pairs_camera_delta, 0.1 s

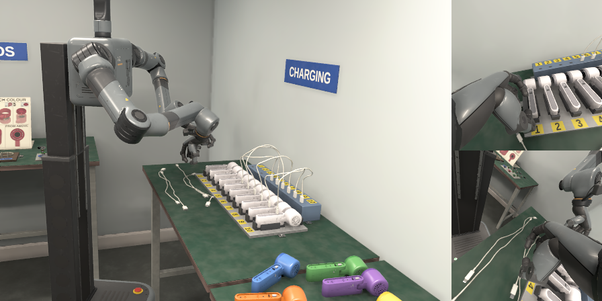R -145 54 1690, -7 97 23, -49 -23 84, 9, tips 17 29 108, 26 64 109, 6 44 75, -13 40 67. L -99 -7 1923, 17 98 -11, -84 8 -54, 16, tips 17 -24 108, 26 -68 109, 6 -44 75, -13 -40 66. Base. Camera 627, 5 -97 -25

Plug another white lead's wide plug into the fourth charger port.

R: position x=-38 y=+26 z=+23 rotation rx=+0.7 ry=-4.7 rz=-1.8 grip=+1 thumb thumb_x=+0 thumb_y=+0 thumb_z=+0 index index_x=+0 index_y=+0 index_z=+0 middle middle_x=+0 middle_y=+0 middle_z=+0 ring ring_x=+0 ring_y=+0 ring_z=+0 | L: position x=+0 y=+0 z=+0 rotation rx=+0.1 ry=+0.0 rz=+0.0 grip=+1 thumb thumb_x=+0 thumb_y=+0 thumb_z=+0 index index_x=+0 index_y=+0 index_z=+0 middle middle_x=+0 middle_y=+0 middle_z=-1 ring ring_x=+0 ring_y=+0 ring_z=+0 | base forward=+0 left=+0 turn_left=+0.0
